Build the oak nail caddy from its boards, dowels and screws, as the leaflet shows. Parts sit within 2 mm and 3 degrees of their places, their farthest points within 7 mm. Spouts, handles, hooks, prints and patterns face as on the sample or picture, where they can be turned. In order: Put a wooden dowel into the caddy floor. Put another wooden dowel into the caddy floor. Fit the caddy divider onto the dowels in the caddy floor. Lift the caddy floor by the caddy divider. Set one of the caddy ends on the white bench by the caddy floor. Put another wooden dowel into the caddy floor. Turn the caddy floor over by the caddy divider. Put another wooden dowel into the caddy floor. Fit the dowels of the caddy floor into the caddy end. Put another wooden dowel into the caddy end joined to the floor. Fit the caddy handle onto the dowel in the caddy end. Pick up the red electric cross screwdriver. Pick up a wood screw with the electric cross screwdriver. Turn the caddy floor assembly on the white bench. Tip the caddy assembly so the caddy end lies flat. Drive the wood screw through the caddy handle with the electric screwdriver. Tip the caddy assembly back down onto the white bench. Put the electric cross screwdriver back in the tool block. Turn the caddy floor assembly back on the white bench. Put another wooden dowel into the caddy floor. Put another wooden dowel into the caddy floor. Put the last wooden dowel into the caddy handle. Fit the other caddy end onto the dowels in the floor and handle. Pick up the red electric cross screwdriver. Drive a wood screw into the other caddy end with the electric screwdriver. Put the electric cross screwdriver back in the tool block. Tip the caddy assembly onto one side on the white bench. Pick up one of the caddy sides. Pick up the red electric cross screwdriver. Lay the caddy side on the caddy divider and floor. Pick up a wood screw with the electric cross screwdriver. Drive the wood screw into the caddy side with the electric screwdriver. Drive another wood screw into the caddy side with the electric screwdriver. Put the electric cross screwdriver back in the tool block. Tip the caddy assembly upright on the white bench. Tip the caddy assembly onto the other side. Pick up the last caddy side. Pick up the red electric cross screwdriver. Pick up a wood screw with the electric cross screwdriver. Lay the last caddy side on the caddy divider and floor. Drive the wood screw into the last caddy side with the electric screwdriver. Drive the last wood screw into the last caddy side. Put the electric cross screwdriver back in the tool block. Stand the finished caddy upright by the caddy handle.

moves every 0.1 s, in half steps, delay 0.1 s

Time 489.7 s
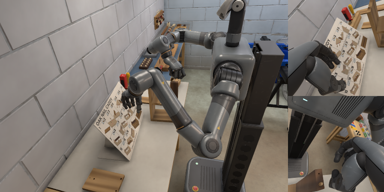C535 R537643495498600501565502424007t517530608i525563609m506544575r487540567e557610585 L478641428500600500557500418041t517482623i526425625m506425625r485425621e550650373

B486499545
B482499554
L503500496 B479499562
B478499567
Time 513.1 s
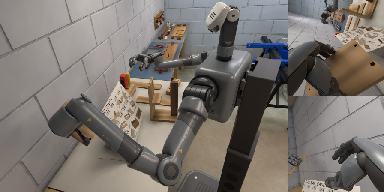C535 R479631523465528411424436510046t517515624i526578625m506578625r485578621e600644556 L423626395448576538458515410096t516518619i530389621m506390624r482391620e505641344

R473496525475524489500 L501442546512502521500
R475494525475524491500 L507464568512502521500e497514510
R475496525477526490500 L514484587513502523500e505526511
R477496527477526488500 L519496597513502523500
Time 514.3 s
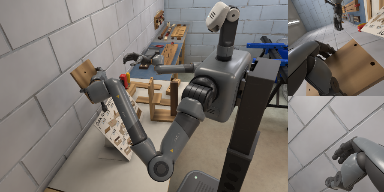C535 R465628535433503425430464561046t517515624i526578625m506578625r485578621e600655548 L430613452423528557445514418096t517518619i530390621m506391624r482391620e502655358

L535512597513502523500
L539512596513504523500
L539512596513504523500
L539512596513504523500
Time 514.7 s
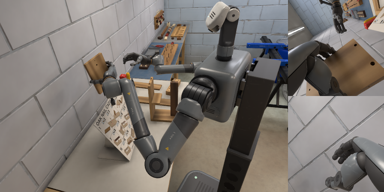C535 R465627535434503425430464561046t517515624i526578625m506578625r485578621e600655548 L437615473421510560441512420096t517518619i530390621m506391624r482391620e501661366

L539512596513504523500
L539512596511502523500e509544580
L537512597511502523500e515542585
L537510595512504521500i500511504r500508502e517532579
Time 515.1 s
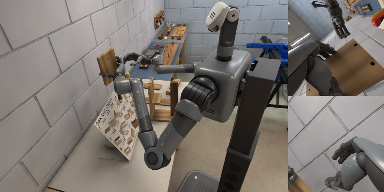C535 R465628535434503425430464561046t517515624i526578625m506578625r485578621e600655548 L445617495422491562438509422096t517518619i530390621m506391624r482391620e503670383

L536510587510504519500i500511504
L530508573510502517500i500512504
L522506550507502511500i500512504r500507502
L513502529503502508500i500512504r500507502
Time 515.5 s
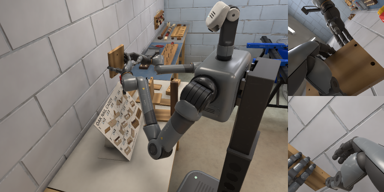C535 R465628535434503425430464561046t517515624i526578625m506578625r485578621e600655548 L452618513425475562435506424096t517518619i530390621m506391624r482391620e506674396

L505500511i500512504r500507502
L502500502i500512504r500507502
Li500512504r500507502
Li500512504
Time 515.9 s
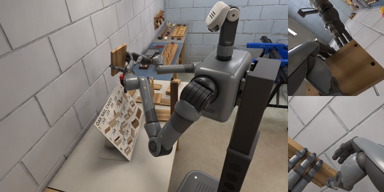C535 R465628535434503425430463561046t517515624i526578625m506578625r485578621e600655548 L453618515426473562435505424096t517518619i530390621m506391624r482391620e505674397

Li500512504
Li500512504
L498498498i500512504
Li500512504
Li500512504
Li500512504
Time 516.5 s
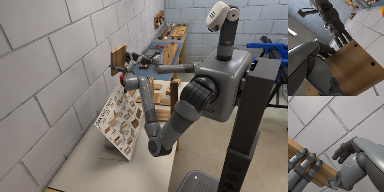C535 R465628535434503425430463561046t517515624i526578625m506578625r485578621e600655548 L453618515426473562435505424096t517518619i530390621m506391624r482391620e505674397

Lt497491502i500512504
Li500512503r500508502
R500500498 Li500512503
R495498494 Li500512503
R489498489502500500500 Li500512504r500507502
R480498484504500502500 Li501511504r500507502
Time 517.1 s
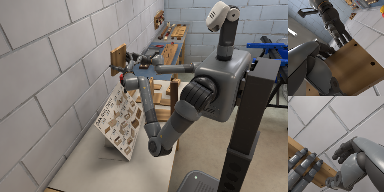C535 R464627535434503425430463561046t517515624i526578625m506578625r485578621e600655548 L453618515426473562435505425096t517519619i530390621m506391624r482392620e505674397

R476500479506500501500 Li501512504r500507502
R473502473 L500498498i501512504
R473500471502500500500 Li501512504
R477500474 Li501512504
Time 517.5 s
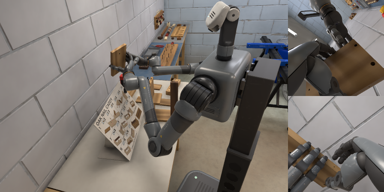C535 R458628529434505425430461560046t517515624i526578625m506578625r485578621e593656546 L453618515426473562435505424096t517518619i530390621m506391624r482392620e505674396

R486500481 Li501512504
R493502489 Li501512504
R497500494 Li501512504
Li501512504
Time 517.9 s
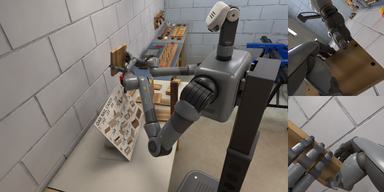C535 R456628526434505425430461560046t517515624i526578625m506578625r485578621e590657545 L453618515426473562435505424096t517518619i530390621m506391624r482392620e505674396

Li501512504
Lt496491502i501512503m501507501
R500500500 Li501512503
Rt500505500i499494500m500495500r500495500 Li501512503
Li501512504
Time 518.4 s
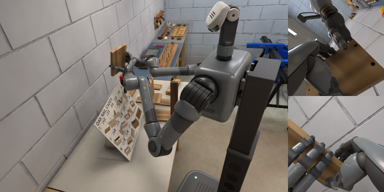C535 R456628526434505425430461560046t517515624i526578625m506578625r485578621e590657545 L453618515426473562435505425096t517518619i530390621m506391624r482391620e505674396

Rt500505500i499494500m500495500r500495500 Lt497491502i501512504
Rt500505500i499493500m500495500r500495500 Li501512504
Rt500505500i499493500m500495500r500495500 Li501512504
Rt500505500i499493500m500495500r500495500 Li501512504
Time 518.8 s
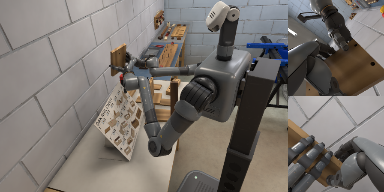C535 R456628526434505425430461560032t517522624i525569625m506572625r485571621e590657545 L453618515426473562435505425096t517518619i530390621m506391624r482391620e505674396

Rt500505500i499493500m500495500r500495500 Li501512504r500508502
Rt500505500i499493500m500495500r500495500 Li501512504r500508502
Rt500505500i499493500m500495500r500495500 Li501512504r500508502
Rt500506500i499492500m500495500r500495500 Li501512504r500507502
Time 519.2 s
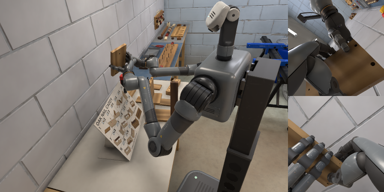C535 R456628526434505425430461560019t517527624i525561626m506565625r486565621e590657545 L453618515426473562435505425096t517518619i530390621m506391624r482392620e505674396

Rt500506500i500498499m500495500r500495500 Li501512504r500507502
Rt500501500m500495500r500495500 Li501512504r500507502
Rt500500499m500494500r500495500 Li501512504r500507502
Rm500494500r500495500 Li501512504r500508502
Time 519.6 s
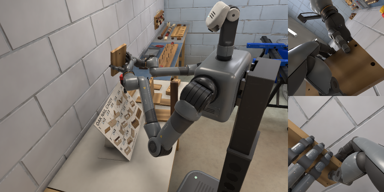C535 R456628526434505425430461560014t517530625i525560626m506560625r486559621e590657545 L453618515426474562435505425096t517518619i530390621m506391624r482391620e505674396

Rt501515496i499491497m500498498r501494500 Li501512504r500508502
Rt504535487i498481493m500494496 Li501513504r500508502
Rt507550473i498472487m500489493r501493497 Li501513504r500507502
Rt508551468i497469484m500486492r501489495 Li501512504r500507502
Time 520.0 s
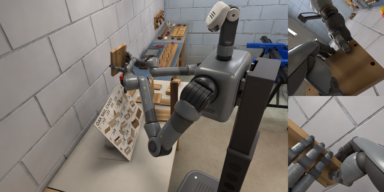C535 R456628526434505425430461560010t517532624i525559625m506558625r487557622e590657545 L453618515426474562435505425096t517518619i530390621m506391624r482392620e505674396

Ri497468483m500485492 Li501512503r500507502
Li501512503r500507502
Lt498491502i501512504r500507502
Li501512504r500508502
Li501512504r500508502
Li501512504r500507502
Li501512504r500507502
Li501512504r500507502
Lt497492502i501513504r500507502
Li501513504m501507501r500507502
Li501512504m501507501r500507502
Li501512504m501507501r500507502
Li501512504m501507501r500507502
Lt496491502i501512504m501507501r500507502
Li501512503m501507501r500507502
Li501512503m501507501r500507502
Li501512503m501507501r500507502
Rt509549469r501488494 Lt498496501i501506502m500503500r500504501
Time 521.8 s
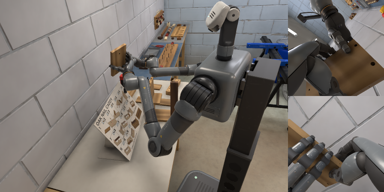C535 R456628526434505425430461560009t517533624i525559625m506558624r487557622e590657545 L453618515426473562435505424096t517519619i529390621m506391624r482392620e505674397

Lt501500500i500500501m500500501r500501500
Lt500501500i500499500m500499500r500499499
L502500500t500501499i500499499m500498499r500498499
Lt499502499i500499499m500498498r500497499
Lt499502498i501494497m500497498r500497498
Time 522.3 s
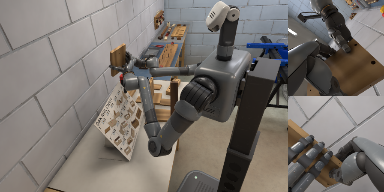C535 R456628526434505425430461560009t517533624i525559625m506558624r487556621e590657545 L453618515426473562435505425096t518521618i530389621m506390624r482390620e505674396

Lt499508496i501490492m500490493r499490494
Lt499512490i502488489m500486490r499487490
Lt499509492i501490491
Lt500501496i501494495m500494495
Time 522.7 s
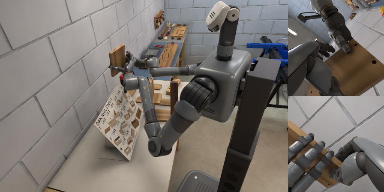C535 R456628526434505425430461560009t517533624i525559625m506558624r487556621e590657545 L453618515426473562435505425096t517532612i531380614m506378616r481379612e505674397

Lt500498500i500498499
hold
hold
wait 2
L504500498
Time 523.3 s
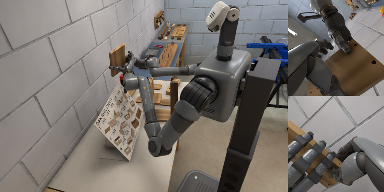C535 R456628526434505425430461560009t517533624i525559625m506558624r487556621e590657545 L453618515426473562435505425096t517531610i531376611m506374613r480376609e505674397

L507502493
L515504488
L524508479
L537510470
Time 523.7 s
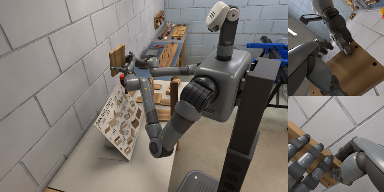C535 R455628526434505425430461560009t517533624i525559625m506558624r487556621e590657545 L456620512426473562435505425096t517531610i531376611m506374613r480376609e508675394

L544514463
L546514461e549518466
R498496504500500502500 L539512468
R493494513503498506500 L526508479
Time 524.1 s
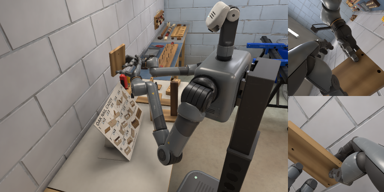C535 R456628526434505425430461559009t517533624i525559625m506558624r487556621e590657545 L465622505426473562435505425096t517531610i531376611m506374613r480376609e515678388

R487490528506494513500 L513506491
R479486543506492521500
R483482548509490527500
R497484545511490531500
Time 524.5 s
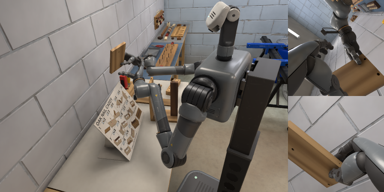C535 R452625534438500422433447553009t517533624i525559625m506558624r487556621e583655544 L467623503426473562435505424096t517531610i531376611m506374613r480376609e519679385

R519486530511490531500e475500489
R543492509509488531500
R560496497510486533500
R569500488512488533500
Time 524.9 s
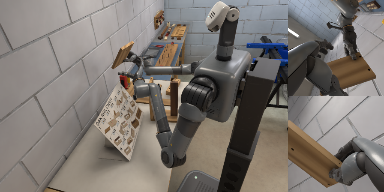C535 R458623538445494417443430543009t517533624i525559625m506558624r487556621e580655543 L467623503426473562435505425096t517531610i531376611m506374613r480376609e519679385

R573506484512488533500
R570512478512486533500
R567514472512486533500
R567520469511486531500
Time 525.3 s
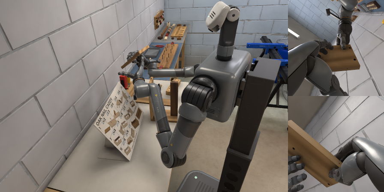C535 R476625534455489411461413530009t519533624i525560626m506556623r487551619e586660541 L467624504427473563434504425096t517531610i531376611m506374613r480372607e519679385

R567524465514486533500i497466481m500489495r500495497 L498498498
R568524460516484534500i497465481m500491496r500500501 Lr501508506
R569526452516482536500t501549468m500489494 Lm500505503r501510507
R573526446518480538500 Lm500511507
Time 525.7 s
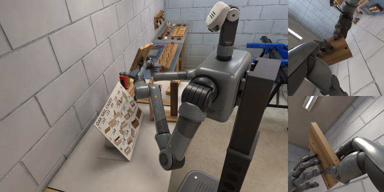C535 R489630530463486408480405523008t530539622i526571627m506557623r487547618e590663539 L471624503431472567430504429096t517531610i531375610m506363604r479363600e515675378

R576528439522478540500t497543471r500499500 Li500501501m500516511r502518513
R490498501500500496500 L498500500498498502500t500503498i500502501m500518513r502521515
R467494510t494533476i495442480m500475490 Li499506504m500523516r503527518
L480518502m500517509r502520511
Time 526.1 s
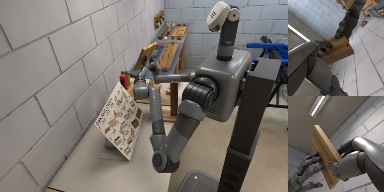C535 R490630530460483410481406527006t530548619i526578627m506562625r487548619e592665537 L473624502438471573424500435096t517532609i531374610m506375612r480373608e507668371

R501500492509494505500t496533476i496450481m500483492r500497499 Li500500501m500502501
Li500499500r501512505
Lm500499499r501510504 E493500
Rt495536474m500485493r500501501 Lm500498499r501509504 E470500
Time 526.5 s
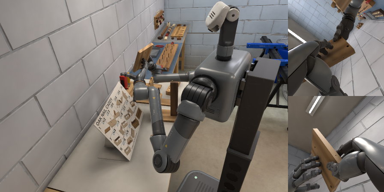C535 R490630530461484410481405525006t531546619i526577627m506561625r488545618e592665538 L473625502435471571426501433096t517533609i531374610m506376613r480376609e510671373

Lm500498499 E439500
Ri496452482r500502501 Lm500498499r501509505 E412500
Rm500485494r500503501 Lm500498499r501509505 E402500
Lr501509505 E414500
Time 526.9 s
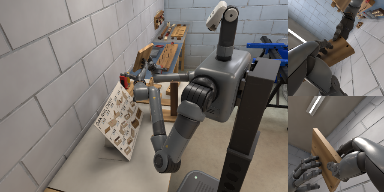C535 R490630530461484409481405525007t531546620i526577627m506561625r487547619e592665538 L472625502435471570426502432096t517533609i531374610m506374611r480374608e511672374

Rr500501500 Lr501509505 E444500
Rr500498499 Lr501509505
Lr501509505
Rr500497499
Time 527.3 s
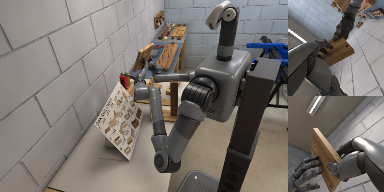C535 R490630530461484409481405525006t531546620i526577627m506561625r487547619e592665538 L472625502435471570426502432096t517533609i531374610m506373611r480373607e511672374

hold
Rr500501500 Lr501509506
hold
Lr501509506
R501500492t496537473m500486494r500498500
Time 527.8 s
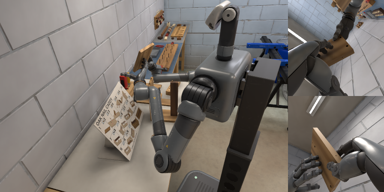C535 R490630530461484409481405525007t531546620i526577627m506561625r487547618e592665538 L472625502435471570426502432096t517533609i531374610m506373611r480372607e511672374

R501500492503496500500
R501498492500496497500
R503498493498496497500r500504502
R501498494496498495500r499506502
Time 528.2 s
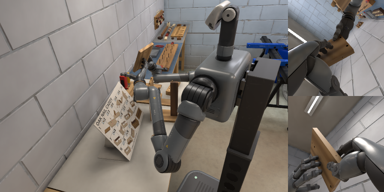C535 R490630530461483410479406527006t531546620i526576627m506561625r488545618e592665538 L472625502435471570427502432096t517533609i531374610m506373611r480373608e511672374

R499498496494498492500
R499498496493498490500r500500499 Lr501508504
R499496496493498490500r500495497
R500496497494498492500
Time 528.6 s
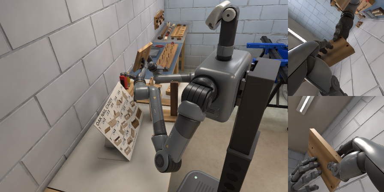C535 R489630530459480411472410533006t530546620i526576628m506561626r487550620e595666537 L472625502434472570427502432096t517533609i531374610m506373611r480376609e512673375

R499496498491498491500 L496498501500496497500r500505502
R499496498490498490500 Lr500504502
R499498498490500490500 Lr500502501
R497498500491500491500t498537472i496455482r500498499 Lr500501500
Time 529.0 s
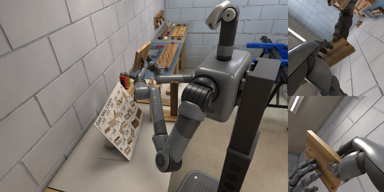C535 R489629530457477412466415539005t529546620i526574628m506561626r487549619e597667536 L472624502433472569428503431096t517533609i531374610m506373611r480378610e513673376

R498496501490500490500 Lr500499500
R498496501490500490500 Lr500499499
R498496501490500490500 Lr500498499
R498496501490502490500 Lr500497498
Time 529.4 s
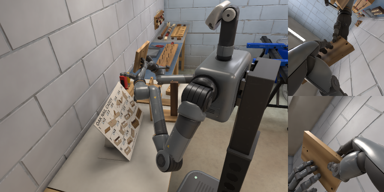C535 R488629531455474415459421546004t529546619i526573627m506561626r487551620e601668535 L471624502432472568428503430096t517533609i531374610m506373611r480377609e513674377

R498498501490502490500
R498496501490500490500 L502500499r500498499
R498496501489500488500 Lr500499499
R498496501489502488500
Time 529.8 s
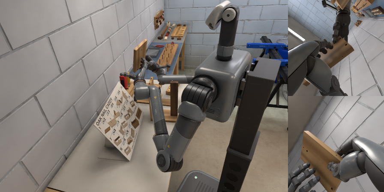C535 R488628531453472416454427551004t529546619i526573627m506561626r487551620e603669535 L471624502432472568428503430096t517533609i531374610m506373611r480374608e514674377

R498496501490502490500t499537471i496457483m500486494 Lr500499500
R497496500491502491500
R499498498493502493500
R500498500494500495500
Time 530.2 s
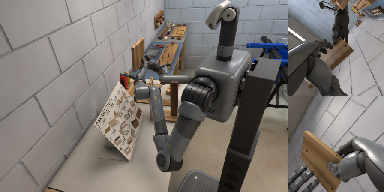C535 R487628532449470419449435556004t529546619i526573627m506561626r487551620e606670533 L471624502432472568428503430096t517533609i531374610m506373611r480373607e514674377

R500496500496500495500
R500498500499500498500
hold
hold
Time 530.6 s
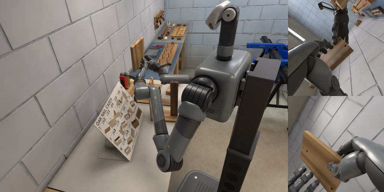C535 R487628532448470420447437557004t529546619i526573627m506561626r487551620e607670533 L471624502432472568428503430096t517533609i531374610m506373611r480373607e514674377

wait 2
R496496501
R490494503500500503500t500537471
R478492504501502504500
R466488505504502505500
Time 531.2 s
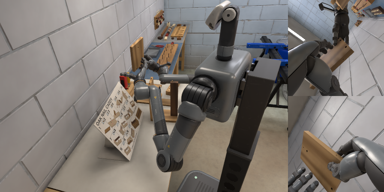C535 R486627532449470420448436557004t529546619i526573627m506561626r487551620e604670534 L471624502432472568428503430096t517533609i531374610m506373611r480373607e514674377

R456484504505502506500
R453482507504504509500
R453482507504504509500
R453482507503504508500
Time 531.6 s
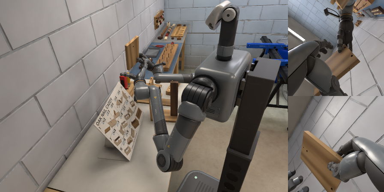C535 R477624534449470420453432556004t529546619i526573627m506561626r487551620e595668535 L471624502432472568428503430096t517533609i531374610m506373611r480373607e514674377

R453482507503504508500
R450482506504502509500
R451482508504502509500
R451482508505504506500
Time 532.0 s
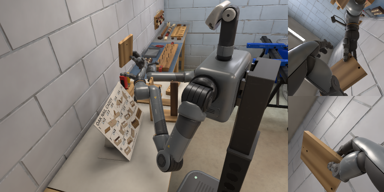C535 R465620535449469420459427554004t529546619i526573627m506561626r487551620e579662535 L471624502432472568428503430096t517533609i531374610m506373611r480373607e514674377

R453482507505504506500
R453480507504504509500t501537471m500487495
R457482506503502508500
R464486504502502506500
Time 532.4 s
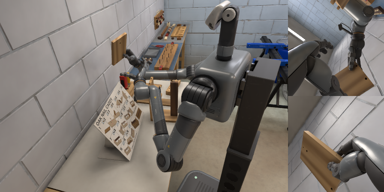C535 R456617537449468420464423553004t530546619i526573627m506561626r487550620e569657534 L471624502432472568428503430096t517533609i531374610m506373611r480373607e514674377

R475490503502502503500
R487492502502502503500
R494496502
hold
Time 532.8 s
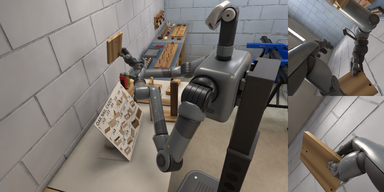C535 R450614538450468420468420551003t531546619i526572627m506560626r487549619e560650532 L471625502432472568428503430096t517533609i531374610m506373611r480373607e514674377

R502498499
hold
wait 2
Lt500498502i500503502m500501501
Lt500493507i499509508m500506505r500503503
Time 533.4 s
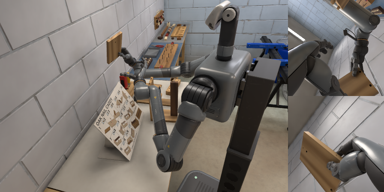C535 R450614538449468420468420551003t531546619i526572627m506560626r487549619e560651532 L471624502432472568428503430096t517533609i531374610m506373611r480373607e514674377

Rt499538470m500490495r500498500 Lt500487510i498514511m500513510r501509507
Lt500483511i498517511m500516511r502516511
Lt500486507m500515509r501512508
Lr501510506
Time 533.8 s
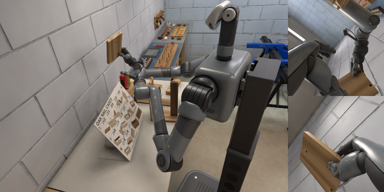C535 R450614538449468420468420551003t531546619i526572627m506560626r487549620e560651532 L471624502432472568428503430096t517519619i530389621m506386621r481384616e514674377

Li500503501r501507504
hold
Lt500496501i499507502m500503500r501506501
L497500500500500497500t500491502i499512502m500508500r501510500
